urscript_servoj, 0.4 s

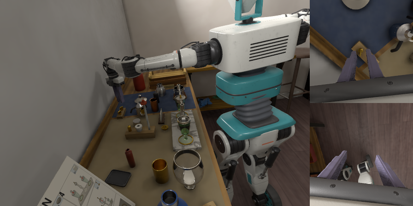R joints 95 57 -90 117 -86 92 -89, 401 -240 977, 0 1 -100, -51 -86 -1, 78. L joints 79 74 -82 56 89 -87 -69, 429 645 913, -1 -1 -100, -78 -63 1, 26. Torso joints 385. Base. Camera -685 569 1430, 87 -12 -47, -22 -96 -16
servoj([1.6515, 1.0022, -1.5781, 2.0499, -1.5032, 1.5988, -1.5555]) # right
rq_move(99) # right
servoj([1.3827, 1.2932, -1.4367, 0.9777, 1.5603, -1.5111, -1.2097]) # left
rq_move(204) # left
set_torso([0.385])
set_base([0.000, 0.000, 0.0000])

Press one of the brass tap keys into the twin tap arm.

servoj([1.6517, 1.0014, -1.5783, 2.0496, -1.5030, 1.5995, -1.5549]) # right
servoj([1.3750, 1.2970, -1.4348, 0.9670, 1.5560, -1.4949, -1.2163]) # left
set_base([0.000, 0.000, 0.0004])
